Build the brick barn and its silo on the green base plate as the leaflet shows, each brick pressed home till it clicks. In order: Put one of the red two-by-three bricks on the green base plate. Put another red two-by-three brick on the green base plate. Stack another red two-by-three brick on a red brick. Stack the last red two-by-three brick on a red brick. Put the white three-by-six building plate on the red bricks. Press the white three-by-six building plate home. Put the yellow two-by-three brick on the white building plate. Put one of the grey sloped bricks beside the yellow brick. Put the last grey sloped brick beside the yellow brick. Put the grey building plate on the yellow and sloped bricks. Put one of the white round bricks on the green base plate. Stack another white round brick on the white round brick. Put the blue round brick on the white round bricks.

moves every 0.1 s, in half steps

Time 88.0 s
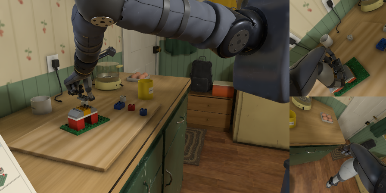C518 R597534545500600500451500587096t515488623i521606624m504606625r487607622l472604602e682518535 L445570454509599511575501434026t517481606i516424607m506456564r491459557l479460552e482488363

L496510453506478492500
L497522481
L499518497501498498500t499492498r500498499l500499500
hold
hold
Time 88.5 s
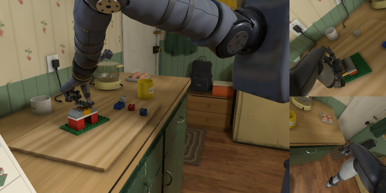C518 R597534545500600500451500587096t515488623i521606624m504606625r487607622l472604602e682518535 L445573448511598515581500442026t516481606i516424607m506455563r490457556l478458551e484485361

hold
L501510498500500506500t501490498i502510497
L501518498500502511500t501484496i502516495r500500501
L502514501t501481494i503519493
L499506502r499500500
